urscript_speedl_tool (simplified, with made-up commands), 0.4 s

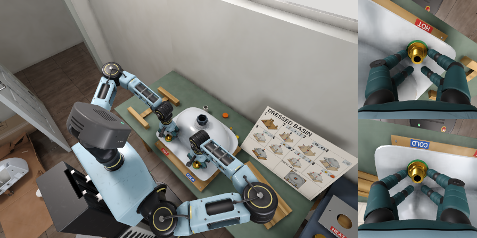R 40 875 360, 0 100 0, -78 0 63, 36, tips 18 -26 130, 19 26 131, -19 15 128, -19 -15 128. L -116 874 526, 1 100 0, -93 1 36, 37, tips 21 27 131, 19 -27 131, -19 -16 128, -19 15 128. Base. Camera 1013, -6 81 58, 100 7 0

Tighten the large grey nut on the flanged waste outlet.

right: speedl(in_tool([0.000, 0.000, 0.000, 0.00, 0.00, 0.00]), a=5)
right: rq_move(172)
right: set_thumb([0.000, 0.008, 0.003])
right: set_index([0.000, -0.004, 0.000])
right: set_middle([0.000, 0.011, 0.004])
right: set_ring([0.000, -0.012, 0.004])
left: speedl(in_tool([-0.001, -0.001, 0.001, 0.00, 0.00, 0.00]), a=5)
left: rq_move(170)
left: set_thumb([-0.001, -0.007, 0.003])
left: set_index([0.000, 0.008, 0.001])
left: set_middle([0.000, -0.011, 0.004])
left: set_ring([0.000, 0.010, 0.004])
set_base([0.000, 0.000, 0.000])
